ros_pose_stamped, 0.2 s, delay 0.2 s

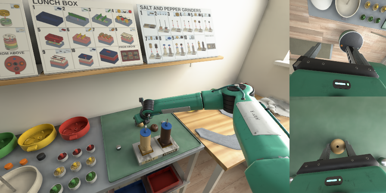R 700 -227 22, 48 8 -87, 18 -98 0, 48. L 335 383 335, 0 0 -100, 0 -100 0, 110. Base. Head -22 30. Camera 138 -33 566, 80 -32 -50, -37 -93 0
right_pose: {position: {x: 0.7004, y: -0.2269, z: 0.0221}, orientation: {x: -0.963, y: -0.086, z: -0.253, w: 0.021}}
right_gripper: {position: 0.0478}
left_pose: {position: {x: 0.3354, y: 0.3829, z: 0.3355}, orientation: {x: 1.000, y: 0.001, z: -0.002, w: 0.001}}
left_gripper: {position: 0.1100}
base: {forward: 0.0000, left: 0.0000, turn_left: 0.000}
head: {pan: -0.382, tilt: 0.524}

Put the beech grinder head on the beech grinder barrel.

right_pose: {position: {x: 0.6738, y: -0.2211, z: 0.0962}, orientation: {x: -0.964, y: -0.078, z: -0.253, w: 0.019}}
right_gripper: {position: 0.0378}
left_pose: {position: {x: 0.3356, y: 0.3828, z: 0.3355}, orientation: {x: 1.000, y: 0.001, z: -0.002, w: 0.000}}
base: {forward: 0.0000, left: -0.0001, turn_left: 0.000}
head: {pan: -0.382, tilt: 0.525}
